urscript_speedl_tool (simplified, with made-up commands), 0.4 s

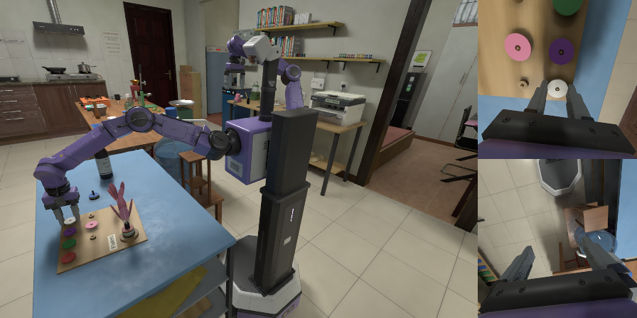R -19 147 1285, 0 100 0, -79 0 -61, 94. L -620 576 641, 0 100 0, -88 0 -48, 38. Base. Camera 604, 2 42 91, 100 -4 0

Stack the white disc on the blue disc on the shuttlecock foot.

right: speedl(in_tool([0.000, 0.000, 0.000, 0.00, 0.00, 0.00]), a=5)
right: rq_move(0)
left: speedl(in_tool([-0.032, -0.011, -0.098, 0.00, 0.00, 0.00]), a=5)
left: rq_move(180)
set_base([0.000, 0.000, 0.000])
